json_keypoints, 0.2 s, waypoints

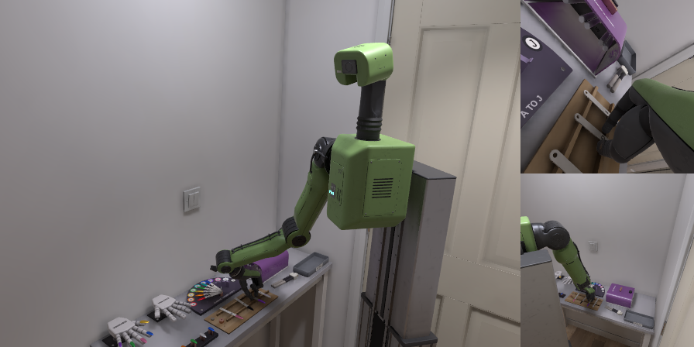R 266 -384 28, -24 17 -96, -79 -60 9, 3, tips 14 34 124, 16 61 125, 6 44 74, -10 40 66. Base. Camera 569 939 902, -22 -94 -26, -97 22 3
{"arm": {"points": [294.2, -404.0, 142.8, 275.0, -376.7, 27.0, 256.4, -390.8, 29.1], "thumb": [13.6, 33.9, 123.7], "index": [15.7, 60.7, 125.5], "middle": [5.7, 44.1, 74.4], "ring": [-9.9, 40.2, 66.5]}, "base": [0.0, 0.0, 0.000]}

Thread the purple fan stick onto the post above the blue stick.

{"arm": {"points": [293.1, -403.5, 139.9, 273.9, -376.1, 24.1, 254.9, -390.6, 26.3], "thumb": [15.0, 32.2, 124.1], "index": [15.0, 60.2, 125.7], "middle": [5.5, 43.9, 74.3], "ring": [-9.7, 40.2, 66.4]}}
